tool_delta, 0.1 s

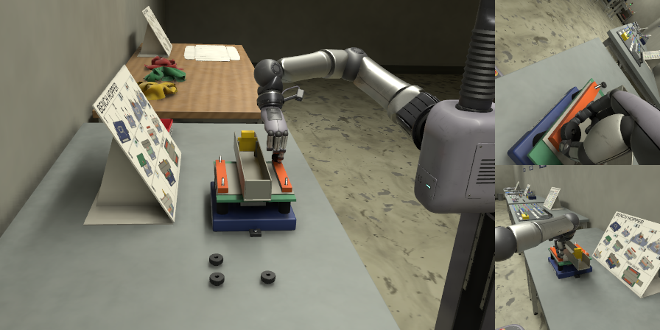R 87 413 1068, 0 100 2, 16 2 -99, 9, tips 10 25 104, 14 56 105, 6 37 59, -8 34 52. Base. Camera 522, 1 38 92, 100 -4 0

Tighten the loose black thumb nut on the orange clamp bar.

R500501499498501575491t507523491i503475490m500500498r500500498 B500500500
